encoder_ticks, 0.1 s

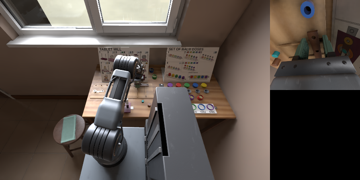R joints 103 67 73 0 40 -104, -67 -532 762, 0 0 -100, 1 -100 0, 40. Torso joints 529. Base. Head -89 54. Camera -59 94 1547, 1 -58 -81, -100 -2 0
3224,2807,2880,2047,2502,864,40,529,0,0,2048,1038,2666

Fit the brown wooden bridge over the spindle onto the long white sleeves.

3225,2808,2879,2047,2501,864,17,529,0,0,2048,1038,2666
